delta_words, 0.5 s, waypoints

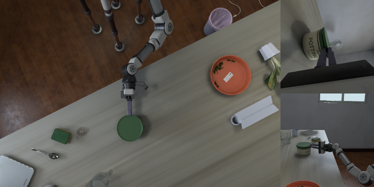R -55 954 -14, 1 5 -100, 0 -100 -5, 8. Camera 1750, 0 100 9, 100 0 0

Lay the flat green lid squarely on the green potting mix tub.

R left 9 up 13 near 4 tipaway 7 ccw 8 tipleft 1 close 8
